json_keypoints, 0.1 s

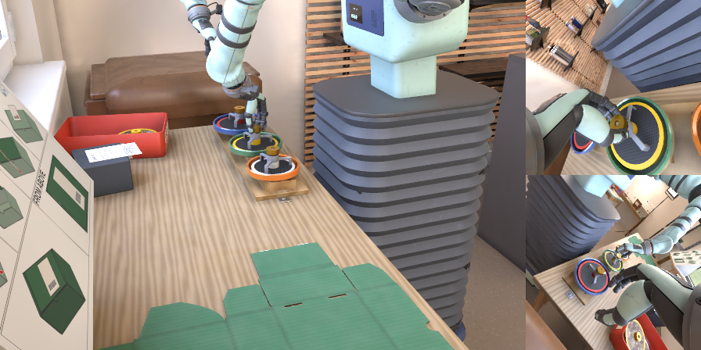R 381 -350 192, 0 0 -100, -13 99 0, 42, tips 13 12 104, 20 67 105, 5 66 105. L 341 -58 88, 0 0 -100, 74 67 0, 22, tips 14 -21 104, 20 -55 106, 5 -56 105. Base. Camera 671 1127 529, -25 -87 -42, -96 29 -2
{"right": {"points": [380.9, -349.8, 312.1, 384.6, -380.7, 192.1, 376.7, -319.2, 192.0], "thumb": [12.9, 11.8, 104.3], "index": [20.3, 66.6, 105.4], "middle": [5.1, 66.2, 104.9]}, "left": {"points": [341.0, -57.4, 208.2, 356.3, -43.7, 88.2, 325.0, -71.7, 88.3], "thumb": [14.2, -21.0, 104.4], "index": [20.4, -55.3, 105.6], "middle": [4.9, -56.0, 105.3]}, "base": [0.0, 0.0, 0.000]}

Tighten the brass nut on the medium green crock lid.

{"right": {"points": [381.4, -349.9, 311.9, 385.1, -380.9, 191.9, 377.1, -319.1, 191.9], "thumb": [13.0, 11.5, 104.3], "index": [19.5, 66.9, 104.6]}, "left": {"points": [342.1, -58.7, 207.6, 353.4, -52.2, 87.6, 329.5, -65.3, 87.7], "thumb": [14.1, -41.9, 98.1], "index": [18.6, -44.1, 102.2], "middle": [4.7, -46.5, 101.8]}}
